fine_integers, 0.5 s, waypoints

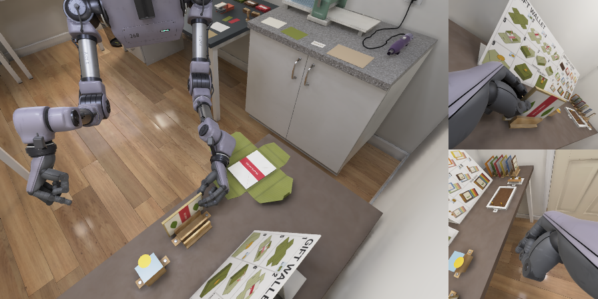R 684 -335 165, 46 48 -75, 40 -86 -31, 0, tips 21 44 81, 20 47 125, 5 43 74, -11 40 66, -27 38 60. L 750 14 75, 41 -88 -21, -91 -42 0, 1, tips 15 -39 124, 21 -56 125, 5 -55 126, -11 -40 62, -27 -38 56. Base. Camera 1113 -11 765, -60 18 -78, 31 95 -2
68445,-33463,16495,-25609,-4235,-7877,0,2055,4381,8078,2039,4703,12453,500,4326,7444,-1129,4000,6647,-2704,3760,5965,75040,1422,7493,17132,-10924,13811,135,1524,-3903,12423,2118,-5558,12530,500,-5520,12573,-1140,-4031,6242,-2713,-3772,5640,0,0,0

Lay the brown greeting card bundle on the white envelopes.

68438,-33463,16494,-25608,-4234,-7876,0,2052,4392,8083,2034,4744,12428,500,4325,7434,-1128,3959,6691,-2688,3780,5982,75040,1417,8697,17131,-10923,13804,0,1826,-6199,11406,2014,-4444,12091,500,-4346,11993,-1145,-4133,5732,-2716,-3876,5322,3,12,-1
